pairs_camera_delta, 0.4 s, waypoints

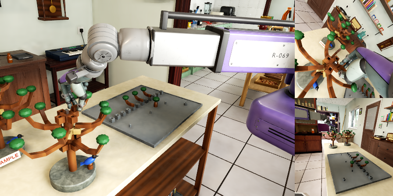R -203 21 629, -3 84 54, -84 -31 44, 13, tips 15 35 122, 24 63 123, 6 62 123, -8 29 65, -17 31 56. Base. Camera 531, 5 -91 -42

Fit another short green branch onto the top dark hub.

position x=+0 y=-1 z=-1 grip=+6 thumb thumb_x=+0 thumb_y=-4 thumb_z=+0 index index_x=+0 index_y=+2 index_z=+0 middle middle_x=+0 middle_y=+2 middle_z=+0 ring ring_x=-1 ring_y=+2 ring_z=+9 little little_x=+0 little_y=+0 little_z=+7 | base forward=+0 left=+0 turn_left=+0.0
